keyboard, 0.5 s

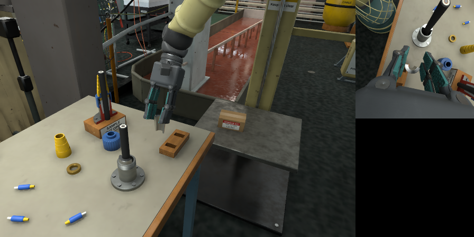R -44 361 591, -22 87 -44, -90 -1 43, 37. Camera 513, 2 53 85, 100 -4 0

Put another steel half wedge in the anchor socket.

> a62 r27 s79 e1 x37
